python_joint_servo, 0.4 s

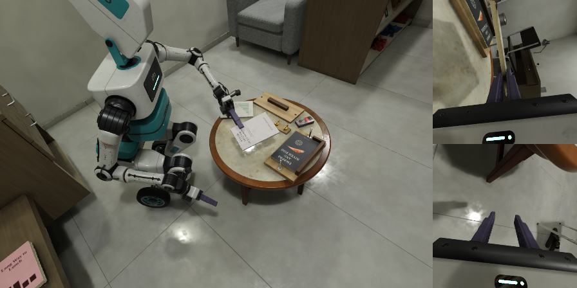R joints -35 6 12 119 18 -51 110, 334 -323 322, 57 0 -82, 71 -49 50, 50. L joints 47 43 -83 101 27 7 -69, 496 -29 543, 44 -88 -16, -2 -19 98, 9. Torso joints 14. Base. Camera 539 -796 1364, -15 62 -77, 99 6 -14
right.servo_j([-0.607, 0.112, 0.213, 2.083, 0.307, -0.897, 1.921])
right.gripper.move(0.050)
left.servo_j([0.824, 0.755, -1.440, 1.758, 0.464, 0.120, -1.196])
left.gripper.move(0.009)
torso.move(0.014)
base.move(0.000, 0.000, 0.000)

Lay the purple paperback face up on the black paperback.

right.servo_j([-0.607, 0.113, 0.213, 2.083, 0.308, -0.896, 1.921])
left.servo_j([0.639, 0.465, -1.100, 1.551, 0.394, -0.129, -1.243])
left.gripper.move(0.001)
